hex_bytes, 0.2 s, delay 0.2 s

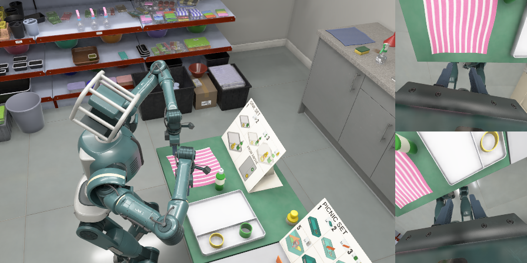R -10 1176 943, 1 100 0, 9 0 -100, 40. L -74 1217 1218, 0 100 -1, 10 -1 -99, 40. Base. Camera 1390, 2 67 74, 100 -3 0

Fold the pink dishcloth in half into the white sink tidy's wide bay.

800800800800800800A39800800800800800800A328F57518C3
